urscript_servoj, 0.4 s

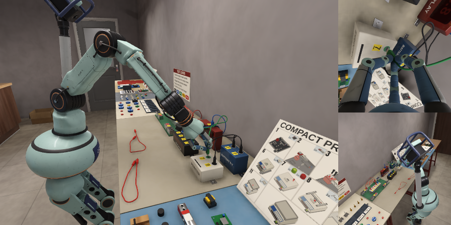R joints 38 38 92 64 25 -91, 569 -352 110, 60 -6 -80, 80 1 60, 5, tips 0 -13 146, 9 4 146, -9 4 146. Torso joints 287. Base. Camera 236 -956 499, 25 91 -33, 96 -27 -1
servoj([0.6594, 0.6584, 1.6045, 1.1170, 0.4282, -1.5893])
rq_move(245)
set_thumb([0.000, -0.013, 0.146])
set_index([0.009, 0.004, 0.146])
set_middle([-0.009, 0.004, 0.146])
set_torso([0.287])
set_base([0.000, 0.000, 0.0000])

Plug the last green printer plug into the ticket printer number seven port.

servoj([0.6586, 0.6822, 1.5838, 1.1250, 0.4282, -1.5999])
rq_move(255)
set_thumb([0.000, -0.009, 0.144])
set_index([0.001, 0.002, 0.142])
set_middle([-0.001, 0.001, 0.142])
